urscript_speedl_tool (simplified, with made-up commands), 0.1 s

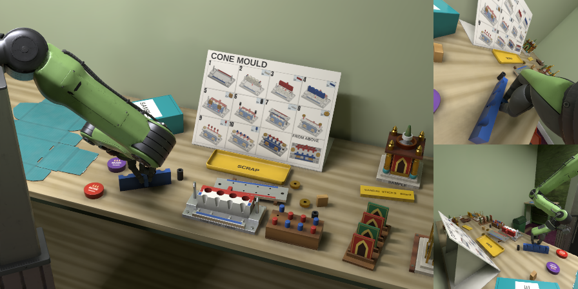R -196 1137 1451, 10 99 -5, 97 -8 23, 0, tips 16 37 124, 16 57 126, 6 45 63, -10 42 56. Base. Camera 1180, 0 57 82, 100 -1 0

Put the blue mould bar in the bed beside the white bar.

speedl(in_tool([-0.003, 0.004, -0.043, 0.00, 0.00, 0.00]), a=5)
rq_move(255)
set_thumb([0.000, 0.000, 0.000])
set_index([0.000, 0.000, 0.000])
set_middle([0.000, 0.000, 0.000])
set_ring([0.000, 0.000, 0.000])
set_base([0.000, 0.000, 0.00])
